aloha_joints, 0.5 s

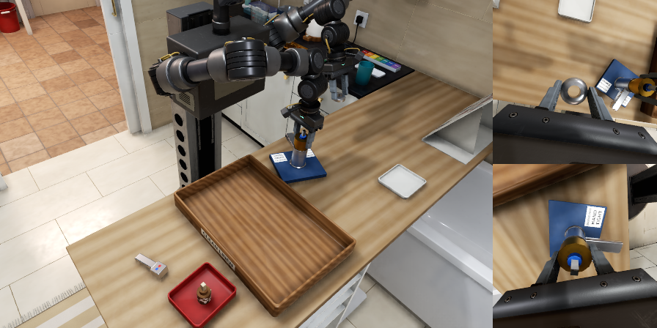R joints 119 0 -107 97 -69 27 107, 475 1 979, 0 0 -100, -99 16 0, 54. L joints 141 35 -113 133 -68 13 1, 458 217 1073, 37 -4 -93, -11 -99 0, 49. Torso joints 654. Base. Camera 999 -842 1728, -51 54 -67, 70 71 5
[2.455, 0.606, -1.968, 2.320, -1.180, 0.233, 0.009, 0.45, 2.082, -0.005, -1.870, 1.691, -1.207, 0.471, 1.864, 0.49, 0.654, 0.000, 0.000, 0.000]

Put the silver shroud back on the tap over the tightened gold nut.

[2.459, 0.605, -1.966, 2.318, -1.181, 0.239, 0.009, 0.36, 2.058, 0.003, -1.827, 1.685, -1.260, 0.454, 2.717, 0.40, 0.652, 0.000, 0.000, 0.000]
